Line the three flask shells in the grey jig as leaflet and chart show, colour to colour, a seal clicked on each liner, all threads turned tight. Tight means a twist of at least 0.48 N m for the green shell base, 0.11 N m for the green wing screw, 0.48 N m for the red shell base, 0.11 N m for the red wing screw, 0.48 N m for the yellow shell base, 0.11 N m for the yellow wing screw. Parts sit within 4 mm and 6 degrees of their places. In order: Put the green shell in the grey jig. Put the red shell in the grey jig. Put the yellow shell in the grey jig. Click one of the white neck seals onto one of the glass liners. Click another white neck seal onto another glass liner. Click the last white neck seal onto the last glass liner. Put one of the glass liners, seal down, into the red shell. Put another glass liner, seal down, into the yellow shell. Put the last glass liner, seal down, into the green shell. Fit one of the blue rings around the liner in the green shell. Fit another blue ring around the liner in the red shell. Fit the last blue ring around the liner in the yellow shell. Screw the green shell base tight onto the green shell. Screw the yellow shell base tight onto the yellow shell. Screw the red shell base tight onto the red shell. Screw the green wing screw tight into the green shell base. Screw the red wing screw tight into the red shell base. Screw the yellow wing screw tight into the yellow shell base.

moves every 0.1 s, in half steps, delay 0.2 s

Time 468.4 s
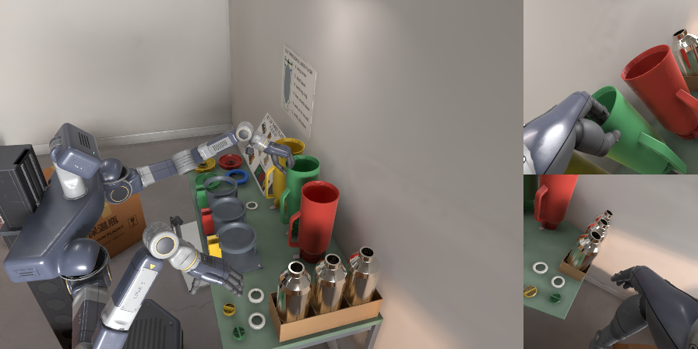C535 R474697403500600500599500517096t515488623i521606624m504606625r487607622l472604602e414696348 L529705554535593494408536516000t518462623i520447625m505453623r488453622l473449609e421706569

L408448518498522492500
L401450522499522494500i498524487
L400454527500520496500e451502539
L401454533500520496500
L402452540499518498500
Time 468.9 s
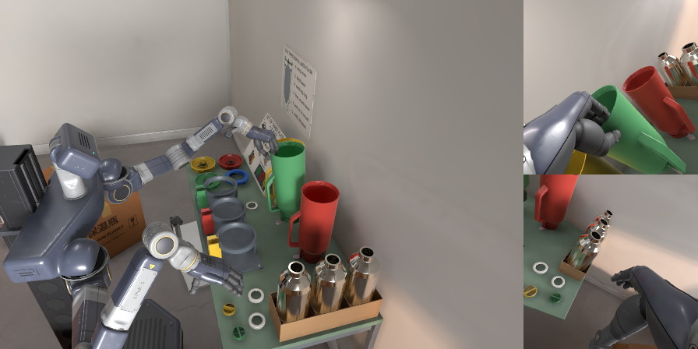C535 R474697403500600500599500517096t515488623i521606624m504606625r487607622l472604602e414696348 L510690557539591488414541529000t518462623i521448625m503453623r488453622l473448609e412706578

L406454545500516500500
L408456548500512500500
L409458554501510502500t497464480l500503499
L409464559502508503500e456474519
L410470563502504503500e451474520
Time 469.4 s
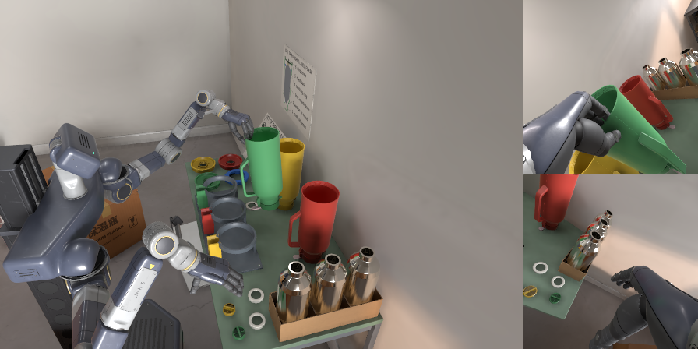C535 R474697403500600500599500517096t515488623i521606624m504606625r487607622l472604602e414696348 L485678568539590482420543542000t518462623i521448625m503453623r488453622l473448609e400704586

L409478566503502505500t496464480m502508495e449480516
L411486565503502505500e451478515
L412492567501500506500
L412502567502500508500t495464480i498523488m498505497
L412516564502500508500e437488512
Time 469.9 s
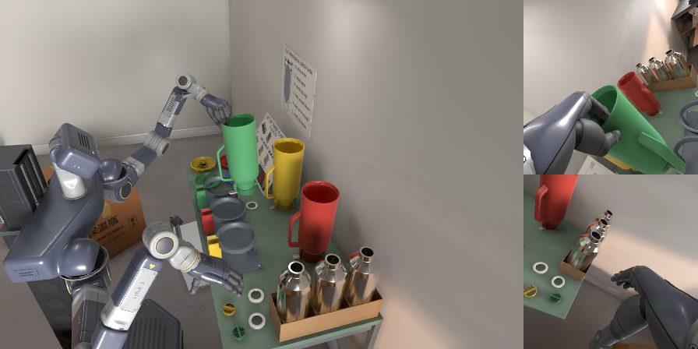C535 R474697403500600500599500517096t515488623i521606624m504606625r487607622l472604602e414696348 L460671585534592483420538546000t518463623i521448625m507453623r488453622l473449609e386698591

L423520555502500508500e426484509
L440520543501500506500m499507496e440486505
L462514525500500504500e462490502
Le487494501
L496498500t495464480m501508495
